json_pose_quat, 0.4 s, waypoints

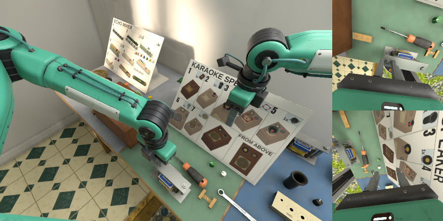R 465 -176 224, 0 -1 -100, 78 -63 0, 50. L 371 52 93, 0 0 -100, -58 -81 0, 21. Base. Camera 135 5 591, 68 5 -73, 8 -100 0
{"right": {"position": [0.465, -0.176, 0.224], "rotation": [0.002, 0.903, 0.430, -0.002], "gripper": 0.050}, "left": {"position": [0.371, 0.052, 0.093], "rotation": [0.002, 0.953, -0.304, 0.000], "gripper": 0.021}, "base": [0.000, 0.000, 0.000]}

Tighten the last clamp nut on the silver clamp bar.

{"right": {"rotation": [0.002, 0.903, 0.430, 0.001]}, "left": {"position": [0.371, 0.053, 0.093], "rotation": [0.002, 0.989, 0.145, -0.001]}}
